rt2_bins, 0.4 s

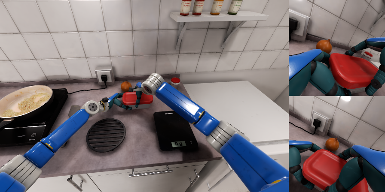R 687 -9 56, 6 30 -95, 100 1 6, 96, tips 16 -10 123, 21 106 124, 4 99 125. L 689 32 24, 0 -91 -42, -100 -1 0, 70, tips 15 -1 124, 21 -86 125, 4 -86 125. Camera 139 -7 543, 75 -6 -65, -9 -100 0

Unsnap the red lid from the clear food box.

0 128 129 133 138 129 127 40 128 128 128 128 128 128 128 128 128 128 128 128 128 128 128 109 128 128 128 128 128 128 128 128 128
